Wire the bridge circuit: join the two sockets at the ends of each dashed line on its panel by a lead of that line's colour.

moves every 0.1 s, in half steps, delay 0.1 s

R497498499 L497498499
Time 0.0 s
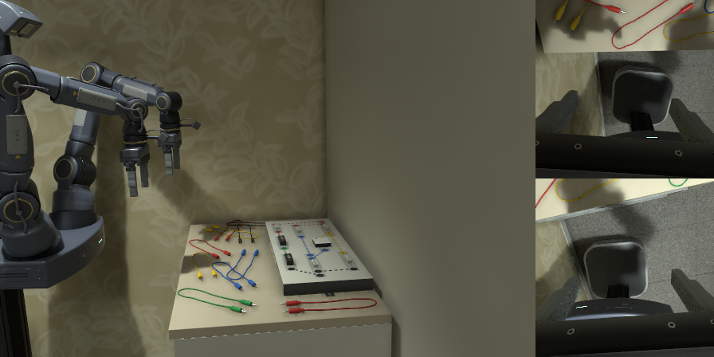C512 R407578613500600500498500400110e348495567 L420577678500600500498500400110e352496710

B503497501
B512491505
L501500497 B524482510
B534473514
B542467517
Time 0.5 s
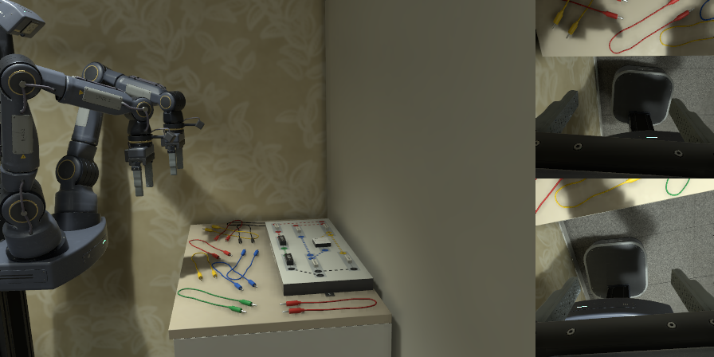C512 R413578610500600500500500400110e354495564 L425577676500600500500500400110e355496707

B547464519
B548464519
B546465518
B541468516
B533474513
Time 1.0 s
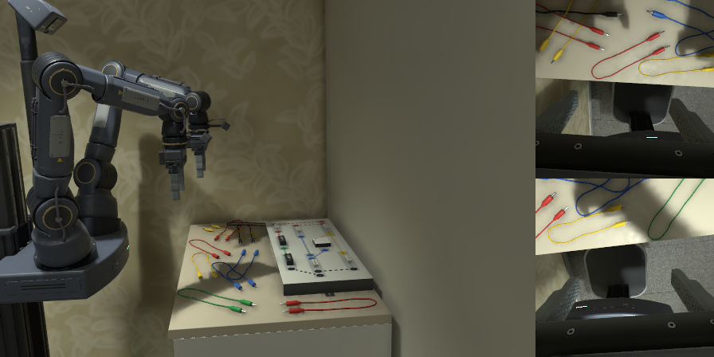C512 R440578597500600500507500400110e382495548 L447577663499600500507500400110e374496691

B522483509
hold
hold
hold
hold
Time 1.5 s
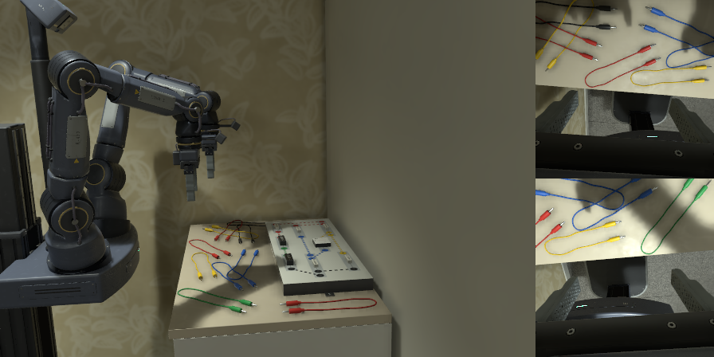C512 R447578594500600500509500400110e394495542 L453577660500600500509500400110e382496685

hold
hold
hold
hold
R497500499501492504460 L481500518
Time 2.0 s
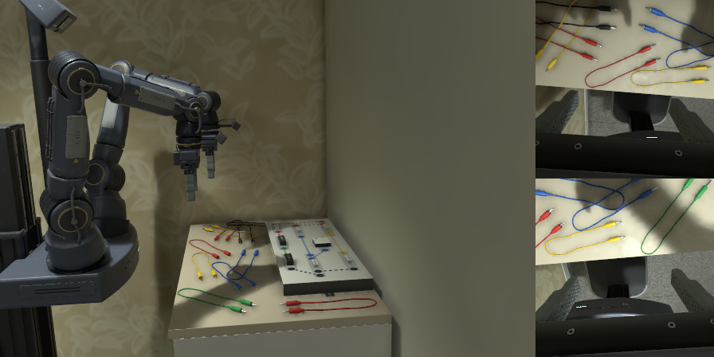C512 R448578594500600500509500400110e394495542 L453577660500600500509500400110e382496685

R500504500498482508460 L461500539
R501512502497472514460 L443500558
R502518503496468515500 L435500564
R506524505496466515460 L438500562
R506526505494466516460 L447500550
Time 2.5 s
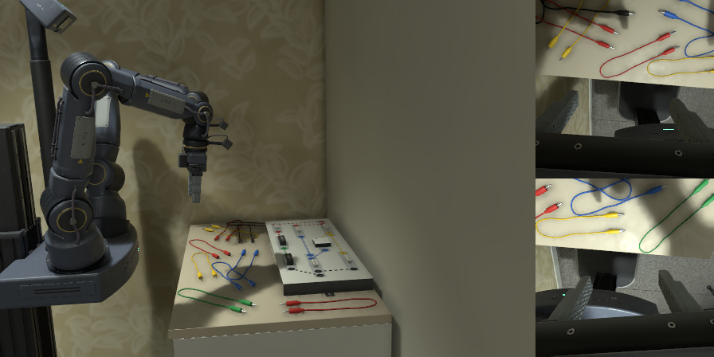C512 R449581594490599497529500404073e400496545 L441577673500600500509500400110e370496688

R506530505492466517460 L462500536
R506532505491466516460 L477500523
R507536507493466514460 L488498511
R507536507492466513470
R507536507489466512500
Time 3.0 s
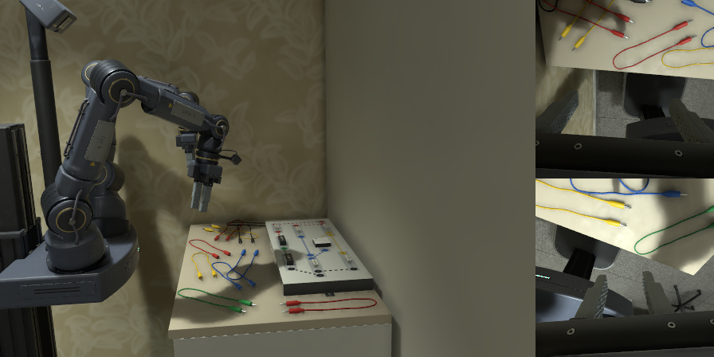C512 R451590596478596485558500419034e413500553 L434577680500600500509500400110e360496689

R507536507489466512500
R507538507489466512500
R507540507488466511500
R507540507487466509500
R507540507484466508500
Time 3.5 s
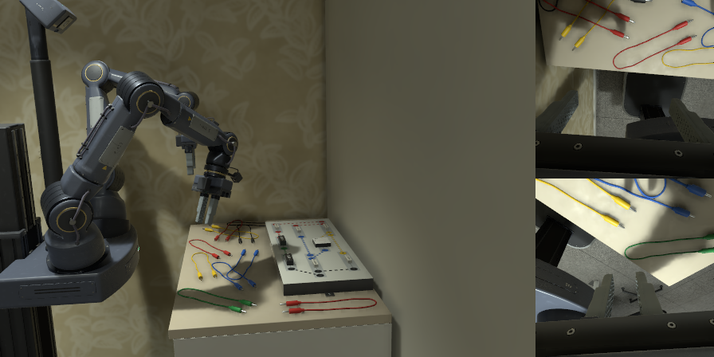C512 R454601598475591466581500441026e425508563 L434577680500600500509500400110e360496689

R507540507484466508500
R507542507486464507500
R507542507485466506500
R507542507483466504500
R506542505483466504500
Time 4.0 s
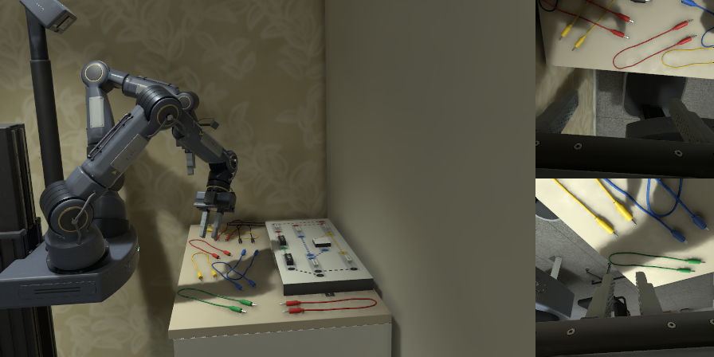C512 R456612601483583447595500469026e432516576 L434577680500600500509500400110e360496689

R506542505485464503500
R503540505484466501500
R503542505483466500500
R503544505483464500500
R504542502484466498500
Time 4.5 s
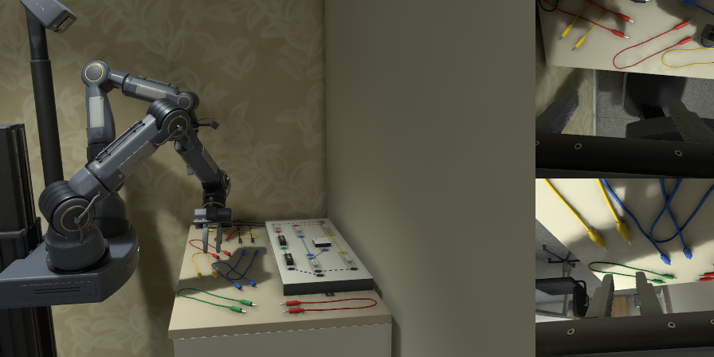C512 R458624602501573431600500501026e435525590 L434577680500600500509500400110e360496689

R501536502486470497500
R500528500489474498500
R500520500492482498500
R499512498494490499500
hold
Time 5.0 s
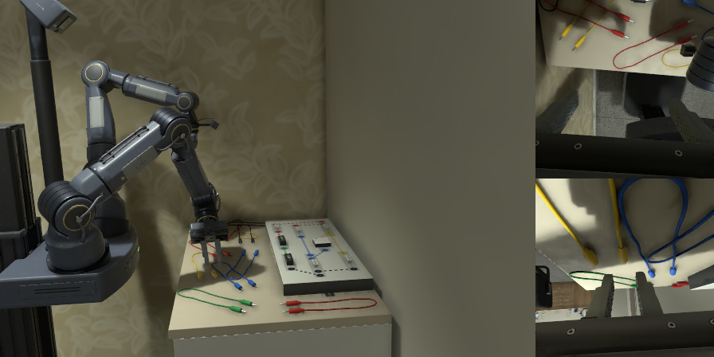C512 R458632603518565426597500524026e434531600 L434577680500600500509500400110e360496689

R499500498500498500500
hold
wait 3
R498498497 L496498498
hold
R496498498
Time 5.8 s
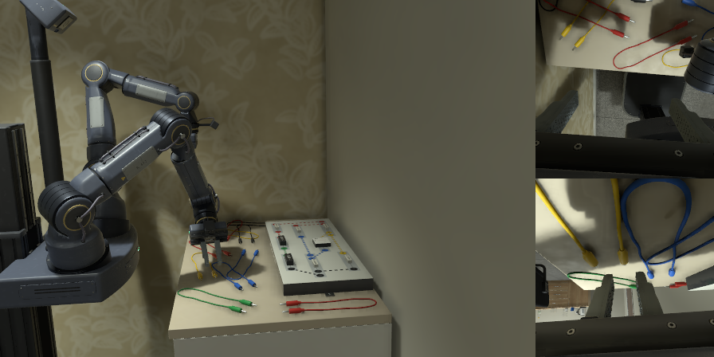C512 R458632603519564426597500525026e434532601 L434577680500600500509500400110e360496689

L498498497
hold
hold
R499512498
R500524500
R500530500
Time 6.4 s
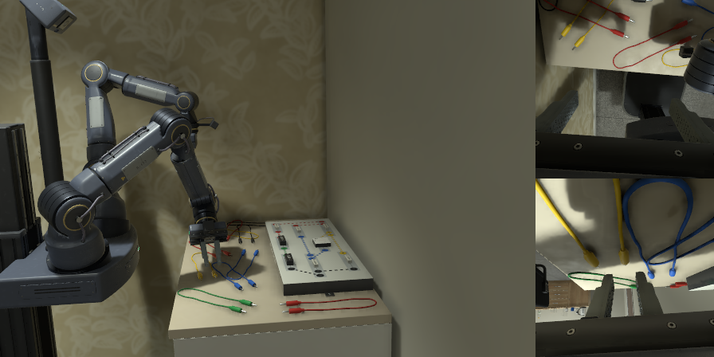C512 R458633603519564426597500525026e434532601 L434577680500600500509500400110e360496689

R499528498
R499522498501500497500
R499514498
hold
R499506498
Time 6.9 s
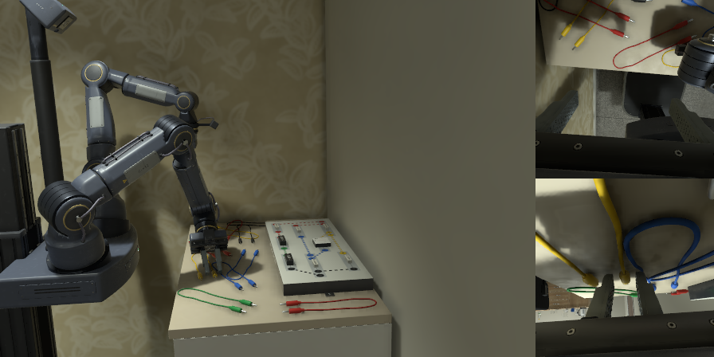C512 R458639603520564426597499525026e435537604 L434577680500600500509500400110e360496689

hold
hold
hold
hold
hold
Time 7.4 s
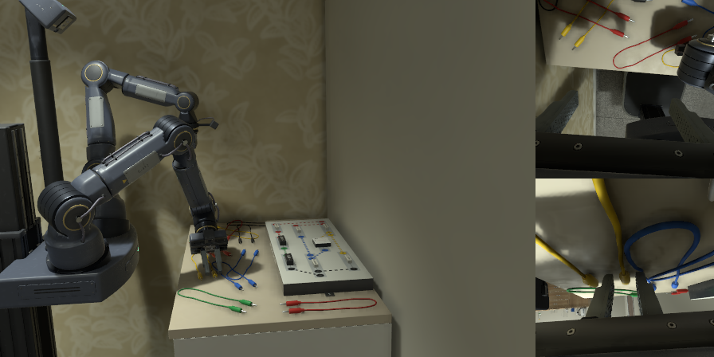C512 R458639603520564425597499525025e435537604 L434577680500600500509500400110e360496689

R499506498502498503474
hold
hold
hold
hold
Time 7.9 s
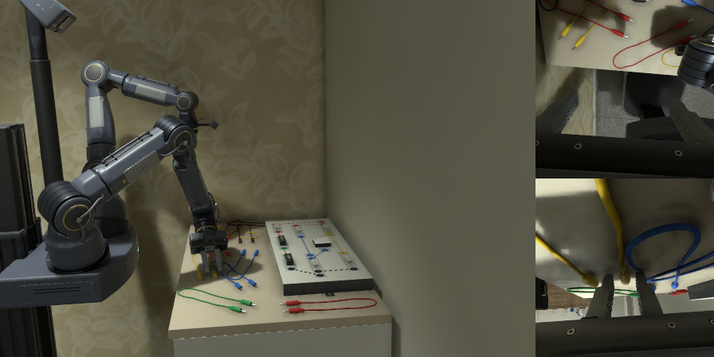C512 R458639603520564426597499526025e435537604 L434577680500600500509500400110e360496689

hold
hold
hold
R495486496508506504500
R495464496516514506500
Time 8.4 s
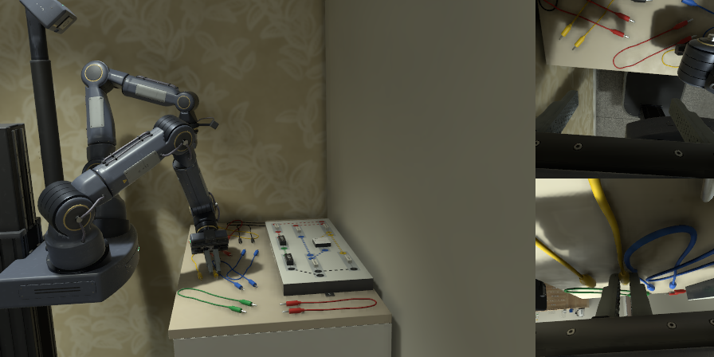C512 R459639604521564426597499526011e435537604 L434577680500600500509500400110e360496689

R499440496526520506500
R498428497531522506500
R497422495529524504500e492436411
R494422495531524503500
R491424494531524503500
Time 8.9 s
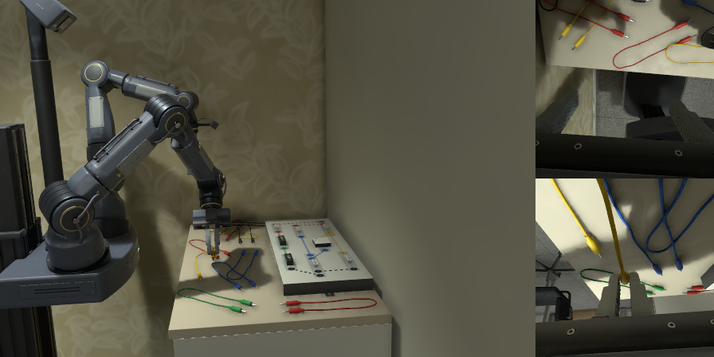C512 R458622603504581442600500507011e435522586 L434577680500600500509500400110e360496689

R489426495532524500500
R488428493530524499500
R487426492532524497500
R484428491531524496500
R482428491530524494500
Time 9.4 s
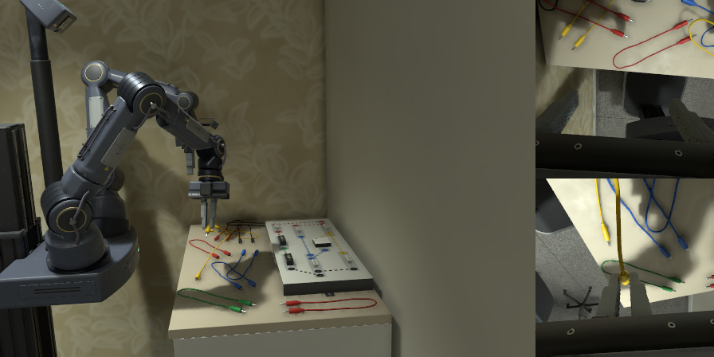C512 R456602601495595469599500485011e425508564 L434577680499600500509500400110e360496689

R479430490530524494500
R479430490530524494500
R479430490530524491500
R477430491529524490500
R476432490528524488500
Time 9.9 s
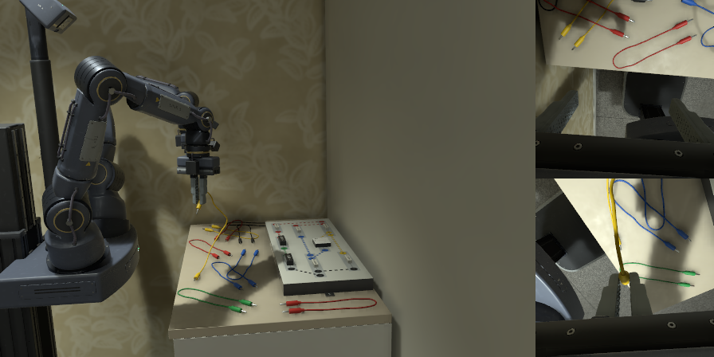C512 R451584599498600497593500463011e407499546 L434577680499600500509500400110e360496689

R476432490527524486500
R476434490526524485500
R476434490528524484500
R476434490528524484500
R476434490525524483500
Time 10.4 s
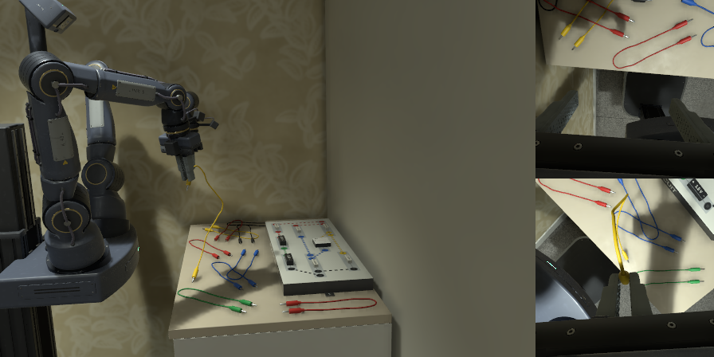C512 R445566597514597521582500443011e383495533 L434577680499600500509500400110e360496689

R479434490524524481500
R481436494523524480500
R485448496518520483500
R488462496513514487500
R492468496511512488500
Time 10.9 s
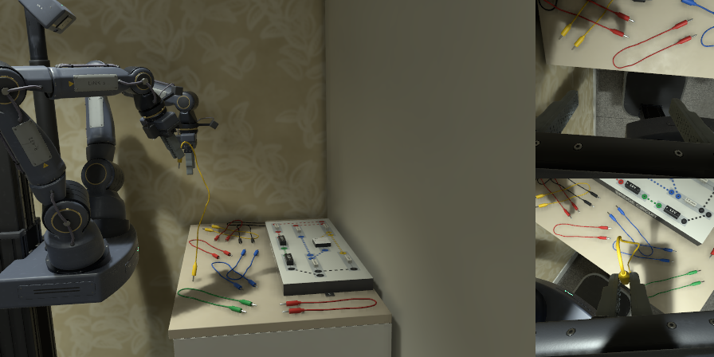C512 R440550595535587534569501428011e360499526 L434577680500600500509500400110e360496689

R492468496509510489500
R493472497508510490500
R494476499508508490500
R496478498507508493500
R495478496507508493500
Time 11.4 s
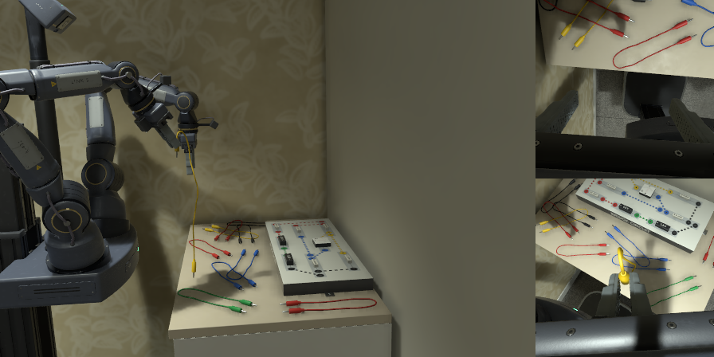C512 R439543594546581537563500422011e351502524 L434577680500600500509500400110e360496689

R496480498505508494500
R496484498504506492500
R497490499
hold
hold
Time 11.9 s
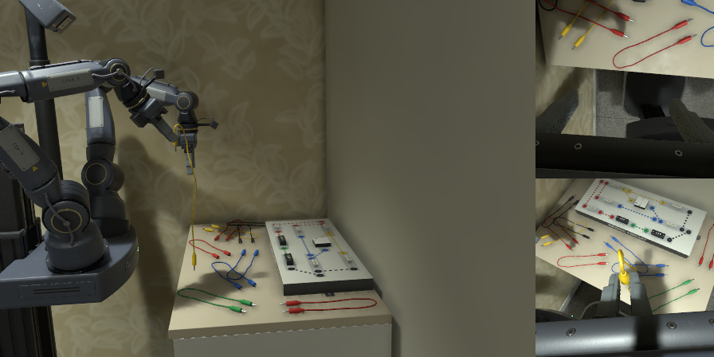C512 R438539594552577538559500419011e347504523 L434577680500600500509500400110e360496689

hold
hold
hold
R500500500
hold
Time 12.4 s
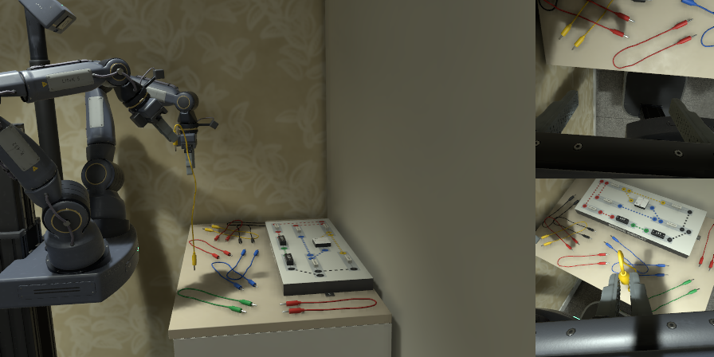C512 R438539594552577538559500419011e347504523 L434577680500600500509500400110e360496689

hold
hold
hold
hold
R511496512
R528494527
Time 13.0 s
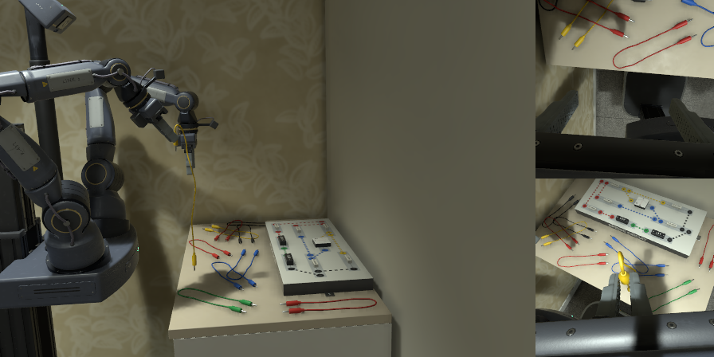C512 R438539594552577538559500419011e347504523 L434577680500600500509500400110e360496689

R553494546
R572496560
R580502564
R584508559
R590514547
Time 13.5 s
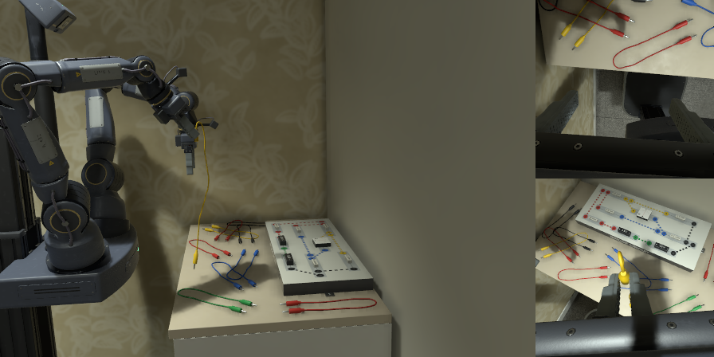C512 R453539606551577538559500419011e367497529 L434577680500600500509500400110e360496689

R594522535502502499500
R594528521
R596534512
R594538503499500498500
R595542501
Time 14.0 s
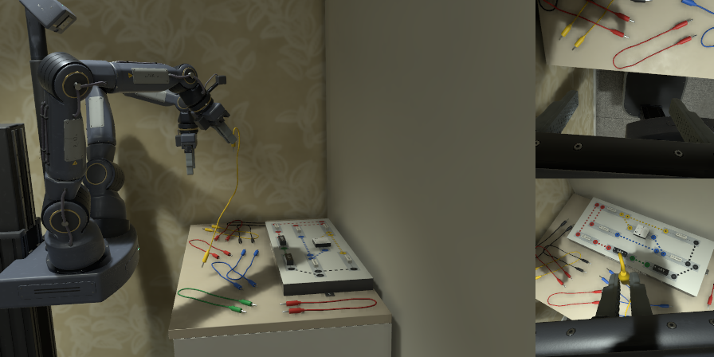C512 R478545615552577538558501419011e394497536 L434577680500600500509500400110e360496689

R593546502
R590548504
R586550502
R586552502
R585556505
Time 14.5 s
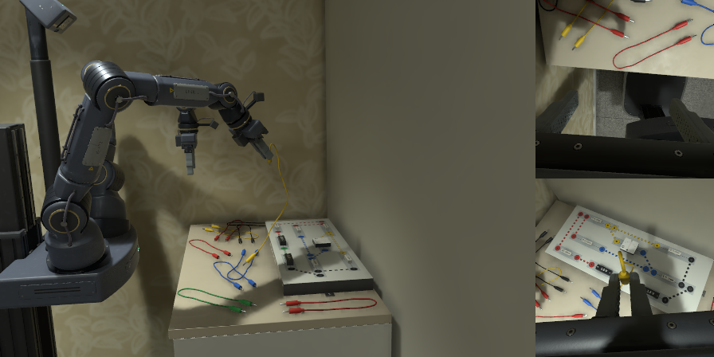C512 R503558616552577537558500419011e415503542 L434577680500600500509500400110e360496689

R584560506
R581560505500502500500
R580562504
R577568503e568568521
R574570503
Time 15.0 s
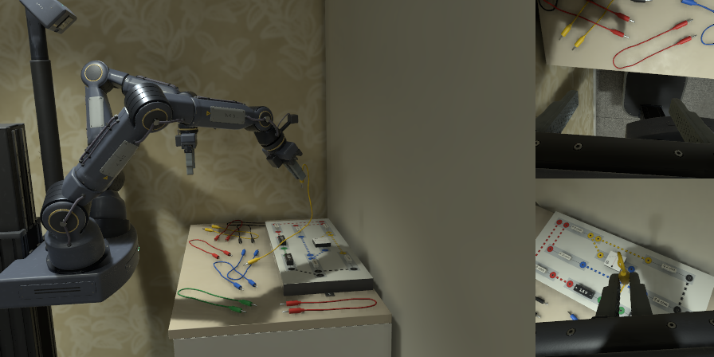C512 R526575618551578537558501418011e434516550 L434577680500600500509500400110e360496689

R570572500
R566576501
R560580500
R557586498
R547588497
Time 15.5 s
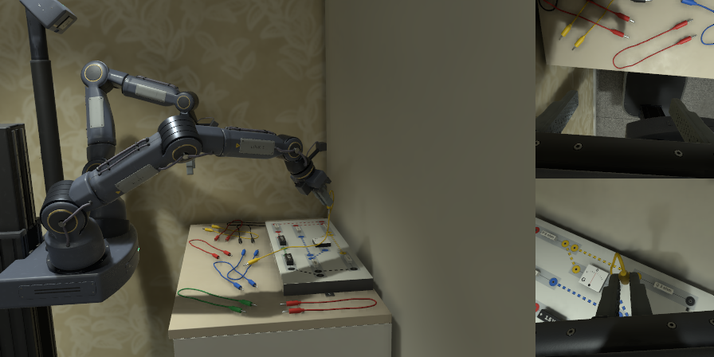C512 R545596619551578537558501418011e449537556 L434577680500600500509500400110e359496689

R538592499
R522584500
R507570500
R499546498
R496532498
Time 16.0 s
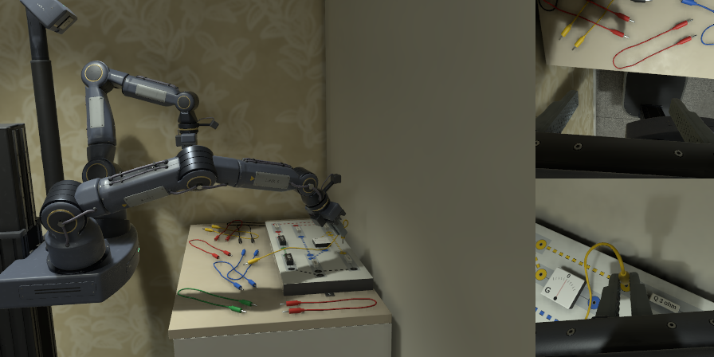C512 R554618618552577537557501418011e456554561 L434577680500600500509500400110e359496689

hold
R497502499
hold
hold
hold
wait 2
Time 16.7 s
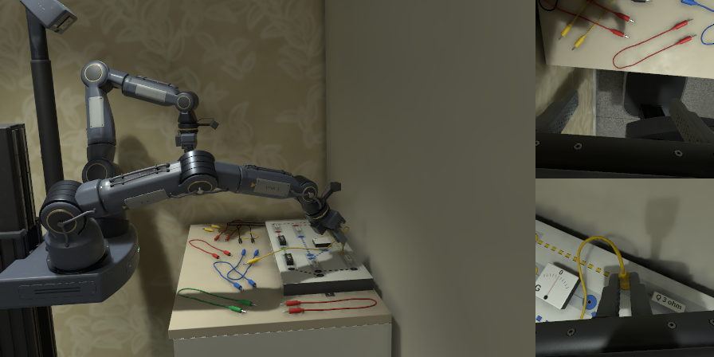C512 R554622618552577537557500418011e457556561 L434577680500600500509500400110e359496689

hold
R496498498
hold
R496502498
R497506499
R497510499
R499510498
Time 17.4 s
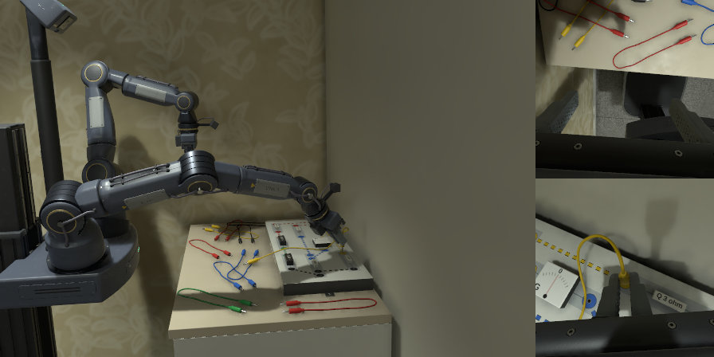C512 R554624618552577537557500418011e457556561 L434577680500600500509500400110e359496689

R499510498
R497512499
R496516498
R495514496
R495516496498500504500
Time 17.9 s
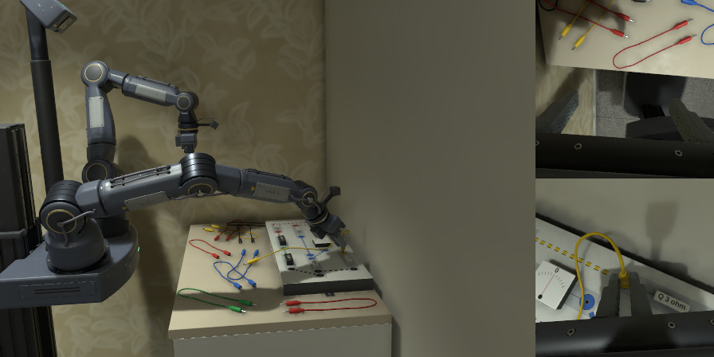C512 R554626619552577537557501418011e457558561 L434577680500600500509500400110e360496689

R493520497496500505500
R493520497496500505500
R493522497
R492526496
R492530496
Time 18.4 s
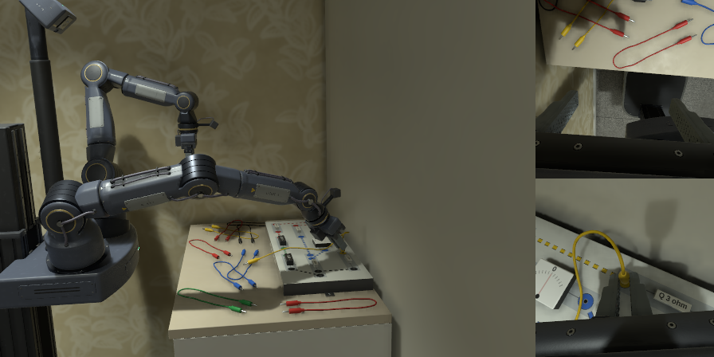C512 R554627618552577537557501418011e457559562 L434577680500600500509500400110e360496689

R491534497496498508500
R489538495
R487540495
R487542495495498511500
R487540495
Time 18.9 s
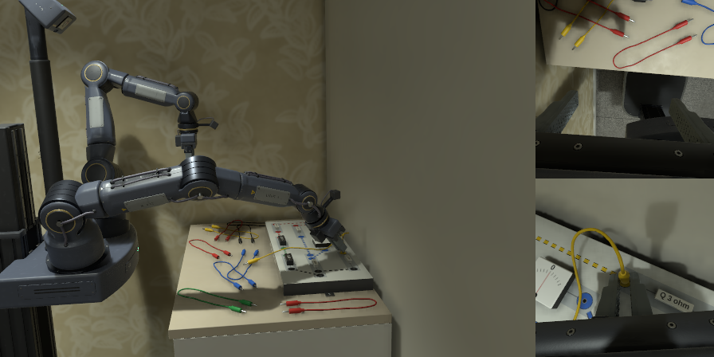C512 R554629619552577537558501418011e457560561 L434577680500600500509500400110e360496689

R486536493
R499498498500500500500
hold
hold
L496498498
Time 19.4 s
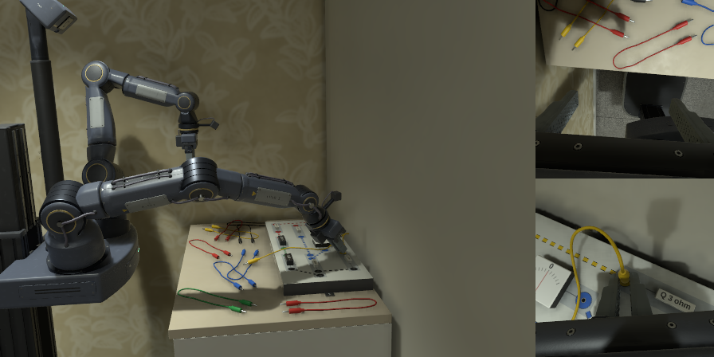C512 R554629618551578538558502419011e457560561 L434577680499600500509500400110e360496689

hold
R499496498
R499494498
R499492498
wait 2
R497498499
hold
R497498499500500500500
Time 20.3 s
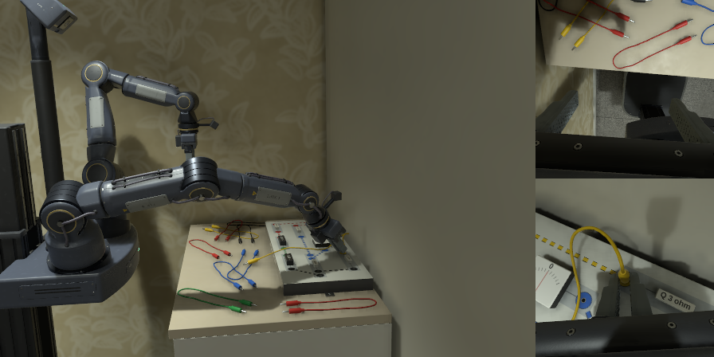C512 R554629619551578537558501419011e457560562 L434577680500600500509500400110e359496689

hold
hold
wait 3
R497498499502500499514 L497498499500500500460
L497498499500500500460
L499498498500500500460
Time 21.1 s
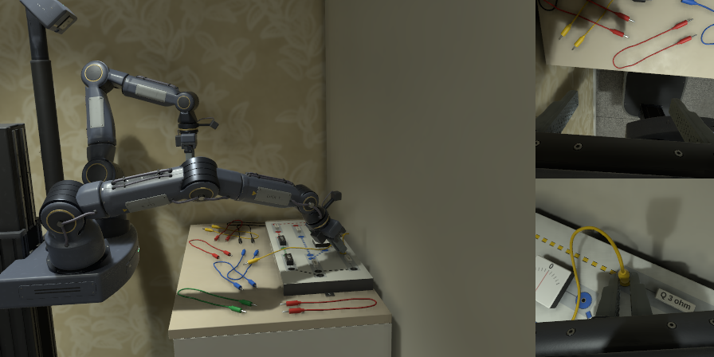C512 R554629618551578538558502418011e457560562 L434577680499600500509500400110e359496689

L499500498
hold
L497500499500500500460
L497498499500500500460
L497498499500500500460
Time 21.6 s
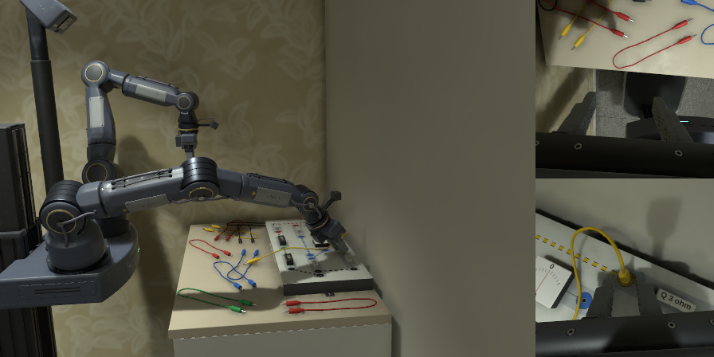C512 R554629619551577538558502419025e457560561 L434577680499600500509500400060e360496689

L499498498500500500473
hold
hold
hold
R495492496
R485470489497504502500
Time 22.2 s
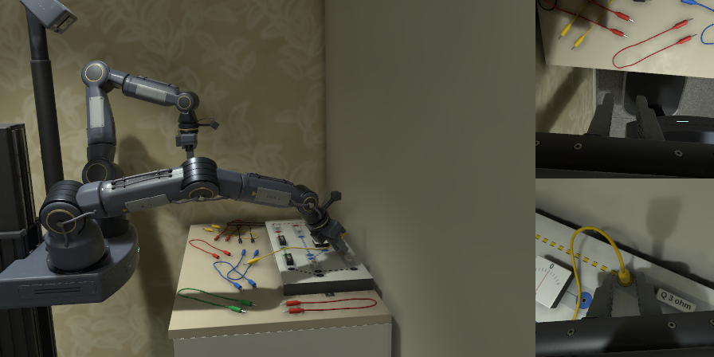C512 R553629619551578538558502419025e457560561 L434577680499600500509500400026e360496689

R473446478495506506500 L501500497
R455430466494508509500 L513506484499502506500
R437428451492510510500 L530512465499506513500
R427436443492510513500 L549520445501506516500
R421440438492510513500 L564528430500506517500
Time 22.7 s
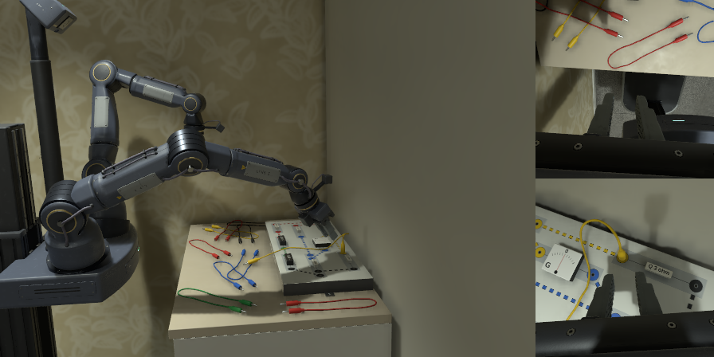C512 R543614610548582530552501415025e452543556 L439579675493600499506500400026e367496689

R419450434493510512500 L567534425498506516500
R416454434493510512500 L567534425500506514500
R413460433493510512500 L566534426500506514500
R413464433495510513500 L567538428499506513500
R411468430495510513500 L567542428499506513500
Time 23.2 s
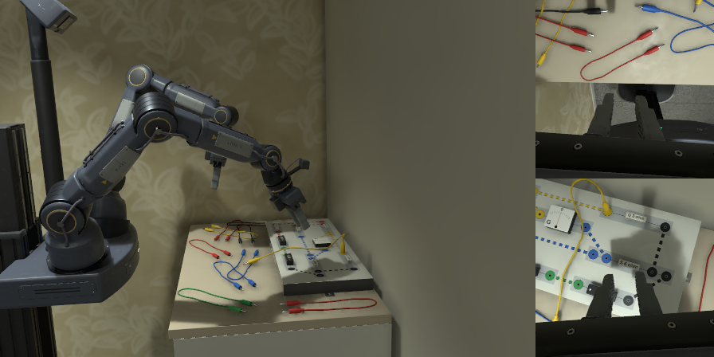C512 R521602593542588521544500410025e437520545 L457588655478597500501500400026e399501681

R412470432493508512500 L565542429499506513500
R411472433493508512500 L564542430499506513500
R411474433496510512500 L563546433501506512500
R408476429496510512500 L563552433502506513500
R408478429496508512500 L561556434500506514500
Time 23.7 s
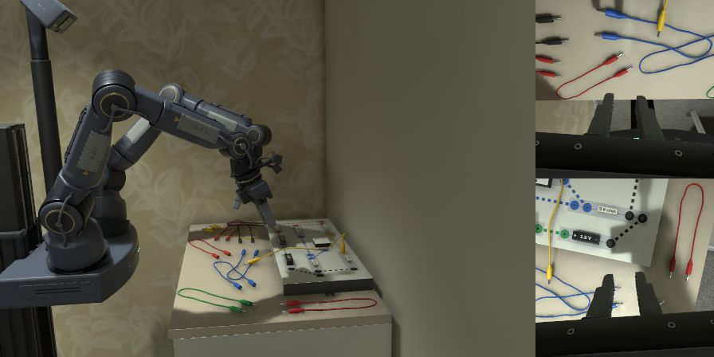C512 R498595574534593513535501407025e417507536 L475600637465594502495500400026e425516667

R409480431495508513500 L558560439500506514500
R411480433495508513500 L552566448500506514500
R409480431496508512500 L537564462502506513500
R408480429496510512500 L524558474502506511500
R411480433496510512500 L509538489502504506500
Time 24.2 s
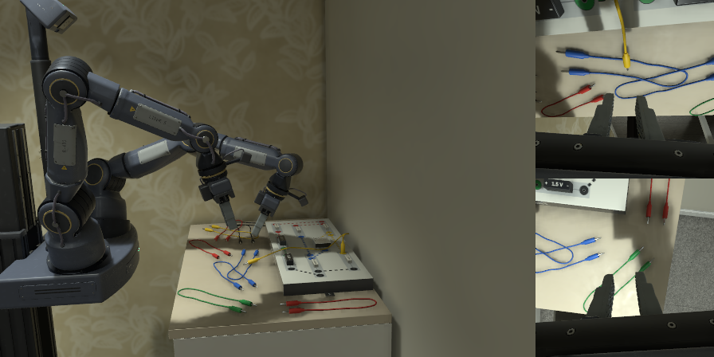C512 R475590556525597508528500404025e395499530 L489617623452588505489500401026e444547649

R409480431496508512500 L503526498499502503500
R408478429496508512500
R409480431496510512500 L499502503500500500500
R411480433497510514500 L498498501
R411478433497510514500
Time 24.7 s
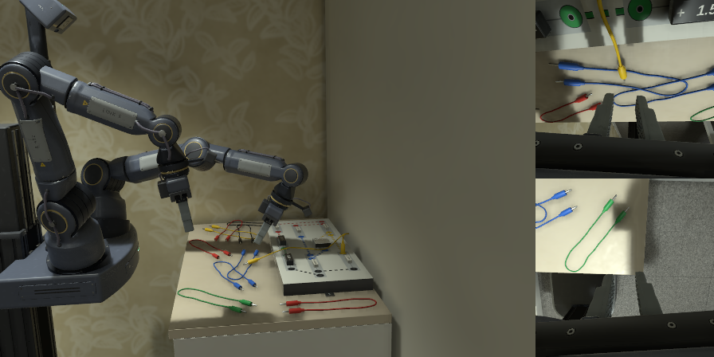C512 R451585537515599503519500402025e372496532 L490622622450587506488500401026e446557644

R408476429497510514500
R413474433497510514500e448500530
R426476444496508512500e463500528
R441478456497506509500
R457482469498504508500
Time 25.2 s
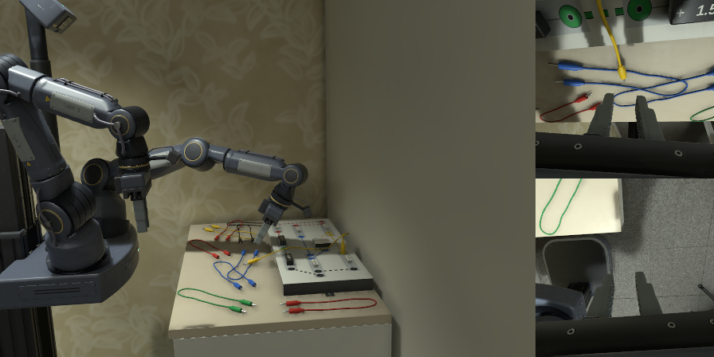C512 R430579520504600500511500401025e356496539 L490622622450587506488500401026e446557644

R472488480499504506500
R486494490
hold
hold
hold
hold
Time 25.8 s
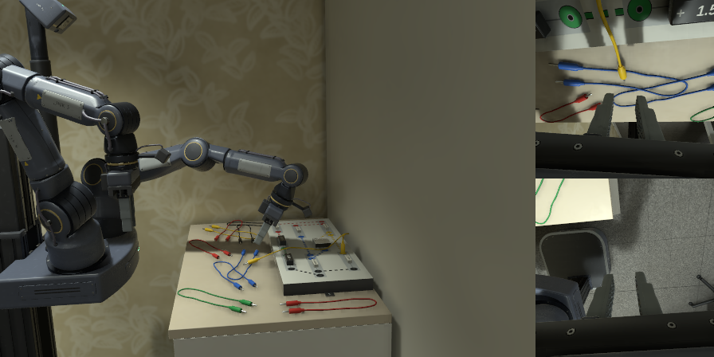C512 R425577516501600500509500400025e353496541 L490622622450587506488500401026e446557644

L497498502
R498500504 L498498504
L499498506
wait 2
R498498501 L497496502
L494480502500496500500
